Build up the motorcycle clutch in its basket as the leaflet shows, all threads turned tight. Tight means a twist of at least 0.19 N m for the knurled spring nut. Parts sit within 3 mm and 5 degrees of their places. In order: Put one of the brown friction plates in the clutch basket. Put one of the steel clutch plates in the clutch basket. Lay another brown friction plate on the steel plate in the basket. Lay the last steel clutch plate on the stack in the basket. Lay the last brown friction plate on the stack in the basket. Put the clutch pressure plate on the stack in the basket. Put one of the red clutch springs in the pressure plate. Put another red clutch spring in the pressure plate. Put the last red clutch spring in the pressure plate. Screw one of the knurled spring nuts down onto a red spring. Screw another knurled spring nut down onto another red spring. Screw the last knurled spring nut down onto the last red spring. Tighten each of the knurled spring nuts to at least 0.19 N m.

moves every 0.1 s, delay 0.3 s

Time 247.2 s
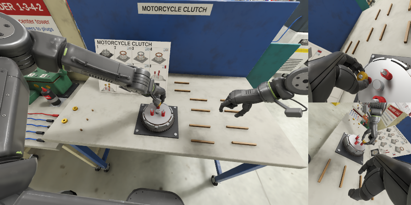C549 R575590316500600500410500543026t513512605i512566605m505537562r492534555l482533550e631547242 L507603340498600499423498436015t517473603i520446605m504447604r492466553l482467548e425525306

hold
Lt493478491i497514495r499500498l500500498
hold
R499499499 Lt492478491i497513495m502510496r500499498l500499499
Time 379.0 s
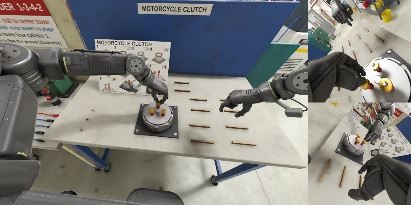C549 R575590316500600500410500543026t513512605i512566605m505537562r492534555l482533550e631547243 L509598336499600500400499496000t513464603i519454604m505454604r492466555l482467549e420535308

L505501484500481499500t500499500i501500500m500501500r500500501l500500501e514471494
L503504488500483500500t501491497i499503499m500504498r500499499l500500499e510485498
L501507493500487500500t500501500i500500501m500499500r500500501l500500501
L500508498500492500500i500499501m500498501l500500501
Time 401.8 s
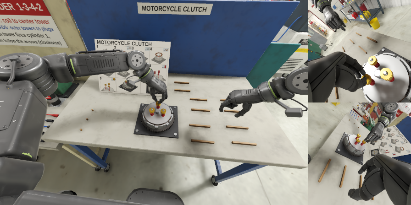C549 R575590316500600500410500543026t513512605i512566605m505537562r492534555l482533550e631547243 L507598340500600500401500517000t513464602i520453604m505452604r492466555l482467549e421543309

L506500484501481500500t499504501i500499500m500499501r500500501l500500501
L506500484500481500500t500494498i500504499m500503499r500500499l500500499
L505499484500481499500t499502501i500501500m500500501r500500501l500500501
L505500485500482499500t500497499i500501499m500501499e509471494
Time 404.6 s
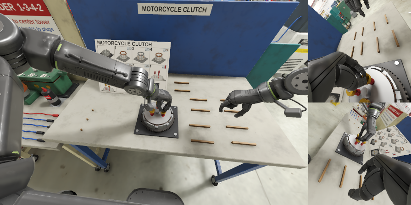C549 R575590316500600500410500543026t513512605i512566605m505537562r492534555l482533550e631547243 L513600329500600501410500457003t512469604i520453606m505452606r492466556l482467550e425523305

L498509498
L498511498
L498512498m501500500
L498513498499500501500
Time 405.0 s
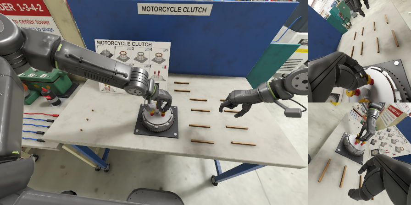C548 R575590316500600500410500543026t513512605i512566605m505537562r492534555l482533550e631547243 L513600329501600501410501457003t512469605i520453605m505453605r492466556l482467550e425523306

L498514498499503501500t501499500
L498515499499510501500e498518506
L498515499499518501500e495524507
L497515498498522501500t501498500
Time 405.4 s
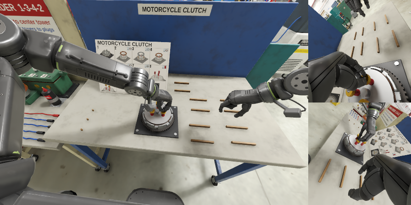C548 R575590317500600501410500543026t513512605i512566605m505537562r492534555l482533550e631547244 L513601329501600501410501457003t512469604i519453605m506453605r492466556l482467550e426524307

L496515498499524501500i502497502m500498501
L496515498499524501500t500496499m500497502
L496516498499524501500
L496516497499524502500i502497502
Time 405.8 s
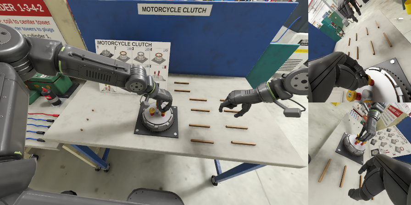C548 R575590317500600500410500543026t513512605i512566605m505537562r492534555l482533550e631547244 L513601329501600501402501480004t514471605i519454604m506454604r492466556l482467550e423530308

L496516497499525502500t496495499
L496516497499525502500t496494498m500497502
L496516497500522502500t495494498i503496502
L496516497500514501500t495493497m500497501e506513504
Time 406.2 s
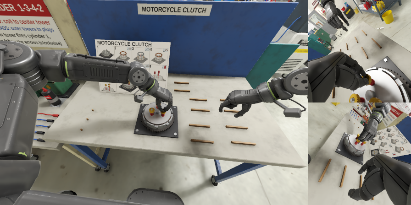C548 R574590317500600501410499543026t513512605i512566605m505537562r492534555l482533550e631547244 L513600330501600500400501509004t516471605i519454605m505454605r492466556l482467550e421540310

Lt495493497m500496501
Lt497492497i503495501
hold
Li503494501
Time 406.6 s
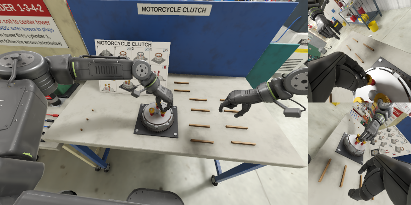C548 R574590317500600500410499543026t513512605i512566605m505537562r492534555l482533550e631547244 L513600330502600500404502527005t512471605i519455606m505453605r492466556l482467550e423544311

L495514497t499491497
L495510497t500491497
L496505496t501493498
L496501496t502493498i500501500m500502499r500500499l500500499
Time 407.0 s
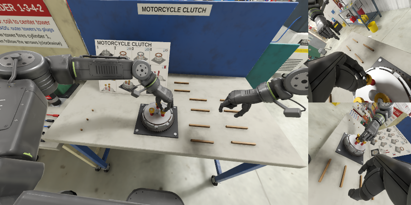C548 R574590317500600500410500543026t513512605i512566605m505537562r492534555l482533550e631547244 L513601330502600501404502527005t511470604i520454605m505452605r492466556l482467550e423544311

L497497496500499502500t503491497i499504499m500505498r500500497l501500498
L498493497500493501500t503495499i499503499m500504498
L497491498500488500500l501500498
L493493499500484500500t501506502i500498501m500499501r500500502l500500501e490484493
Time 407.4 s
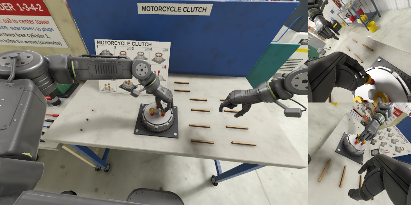C549 R574590316500600500410500543026t513512605i512566605m505537562r492534555l482533550e631547243 L512600329500600500404500527000t511465603i520453605m505453605r492466555l482467550e423543310

L488497500500482500500t500506502r500500502e487483491
L484499500500481500500m500499501
L483500500500481500500r500500501l500500501
L483500500500481500500
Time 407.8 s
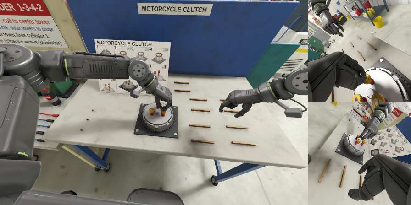C549 R575590316500600500410500543026t513512605i512566605m505537562r492534555l482533550e631547243 L510598329500600500400500509001t513466604i520453605m505453605r492466554l482467549e419538308

L484500500500481500500
L484499500500482500500
L485500500500482500500e493483490
L487501500500483500500e496484492
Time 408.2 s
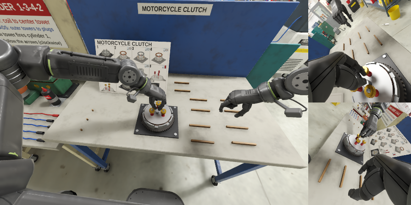C549 R575590316500600500410500543026t513512605i512566605m505537562r492534555l482533550e631547243 L505598329500600500401500485003t512468604i520453606m505453605r492466555l482467550e414532304

L490503500500485500500
L494505500500488500500
L497507499500491500500e500503501
L499507499e499509503
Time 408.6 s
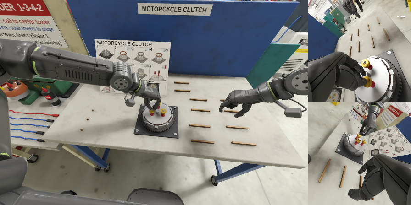C549 R575590316500600500410500543026t513512605i512566605m505537562r492534555l482533550e631547243 L500599329500600500407500464003t512468604i520453606m505453605r492466555l482467550e412527301

L500507499e498510503
L499507499e500508503
L498509499
L498510499i501498500
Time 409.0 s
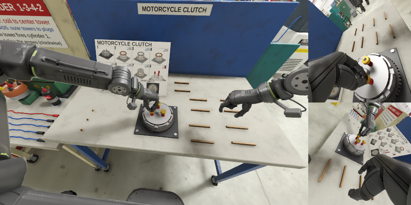C548 R575590316500600500410500543026t513512605i512566605m505537562r492534555l482533550e631547243 L500600330500600500410500457002t512468604i520454605m505453605r492466555l482467550e412528301

L498512499
L497513499i501497501
L497514499499503501500t501498500
L497514499499511501500i501496502m500499502
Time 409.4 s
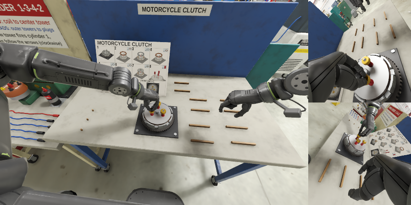C548 R575590317500600501410499543026t513512605i512566605m505537562r492534555l482533550e631547244 L500601330501600501410501457003t512470605i519455604m505454604r492466555l482467550e411529302

L497514499499518501500m500498502
L497515499499522501500t500497499i502495502
L497515499499523501500
L497515499499524501500i502495502m501496502
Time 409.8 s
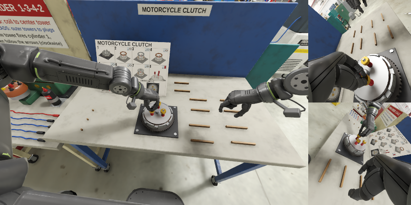C548 R575590317500600501410500543026t513512605i512566605m505537562r492534555l482533550e631547244 L500601331501600501406501466002t513470605i519455604m505455604r492466555l482467550e411531302

L497515498499524502500t497496499i502495503
L497515498499525502500i502494503m501495503
L497516498500525501500t495495499m501495503
L496516498500525501500t494494498i503493502m500495502
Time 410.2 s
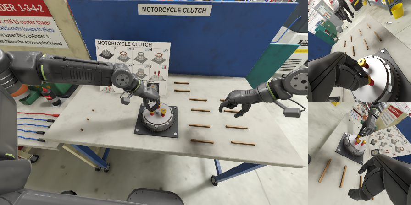C548 R575590317500600501410500543026t513512605i512566605m505537562r492534555l482533550e631547244 L500601331501600501400501494003t516471605i519454605m505455604r492466555l482467550e410538304

L496516498499521501500t496494498
L496516498499514502500t497494498i503493502m500494502
L496516497t498494498i503493502e504506503
Le503503502
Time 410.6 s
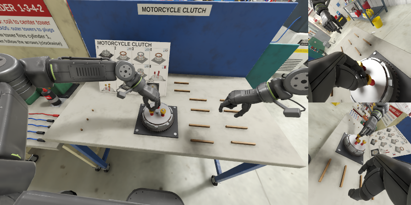C548 R574590317500600500410499543026t513512605i512566605m505537562r492534555l482533550e631547244 L500601331501600500402501522003t512470605i519454605m505454605r492466555l482467550e412544306

Lt499493498
Li504493502
L496514497t500498498i504488502m500489502
L496511497t500505498i504481501m500482501
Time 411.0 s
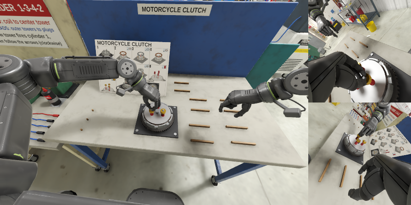C548 R574590317500600501410499543026t513512605i512566605m505537562r492534555l482533550e631547244 L500601331501600500404501527004t511470605i519454605m505453605r492466555l482467550e413544306

L497506496t500511498i503477501m500478501
L497500496t501513500i505475501m500478501
L497491496500500501500t501509501i504475501m500486501
L494479498501497500500i502484501m500503500
L486472500501493500500i497506500m500509500e486485489
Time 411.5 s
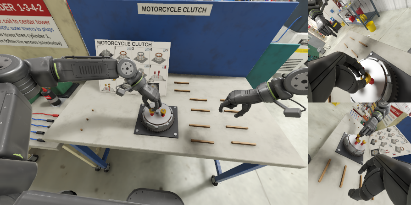C549 R575590317500600500410500543026t513512605i512566605m505537562r492534555l482533550e631547243 L500601330500600500404500527020t511475603i520447603m505437605r492466555l482467550e413543306

L473479501500488500500i496512501m500509500e478487483
L464489503500483500500t501500501i497512500e470492477
L459496503500481500500e468497474
L459497503500480500500
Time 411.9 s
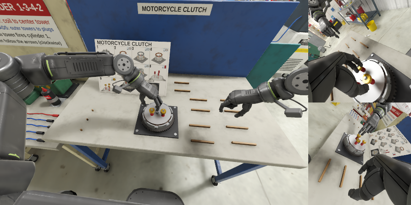C549 R574590316500600500410499543026t513512605i512566605m505537562r492534555l482533550e631547243 L496594330500600500402500522036t512482604i522430605m505436606r492466555l482467550e408539302

L459497503500480500500
L461497503500480500500
L465498502500482500500
L472498501499486500500
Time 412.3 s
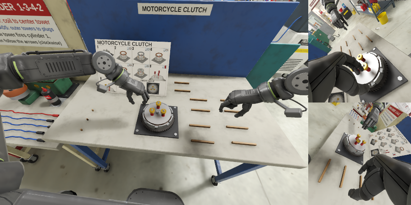C549 R575590316500600500410500543026t513512605i512566605m505537562r492534555l482533550e631547243 L482592331500600500400500498030t513482605i520439605m505439605r492466555l482467550e396539291

L484499500
L493500500
hold
hold
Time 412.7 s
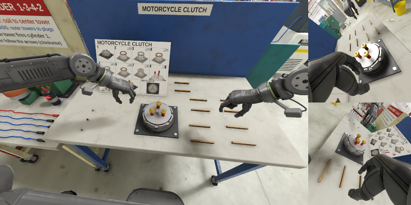C548 R575590317500600500410500543026t513512605i512566605m505537562r492534555l482533550e631547243 L470591333501600500403500477030t513482605i520439605m505439605r492466555l482467550e389540283

hold
hold
hold
hold
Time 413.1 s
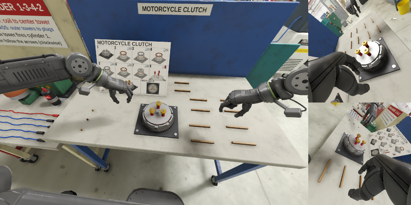C549 R575590316500600500410500543026t513512605i512566605m505537562r492534555l482533550e631547243 L469591333500600499403500476030t513482605i520439605m505439605r492466555l482467550e389541283

hold
hold
hold
hold
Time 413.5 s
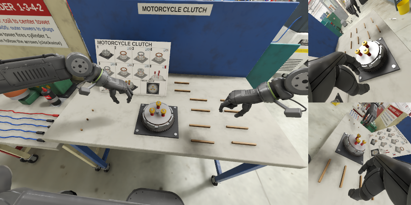C549 R575590316500600500410500543026t513512605i512566605m505537562r492534555l482533550e631547243 L469591333500600500403500476030t513482605i520439605m505439605r492466555l482467550e389541283

hold
hold
hold
hold
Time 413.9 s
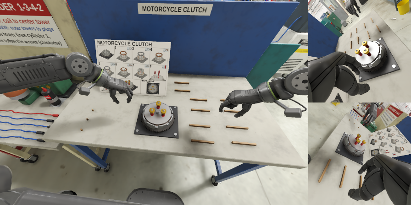C549 R575590316500600500410500543026t513512605i512566605m505537562r492534555l482533550e631547243 L469591333500600499403500476030t513482605i520439605m505439605r492466555l482467550e389541283

done
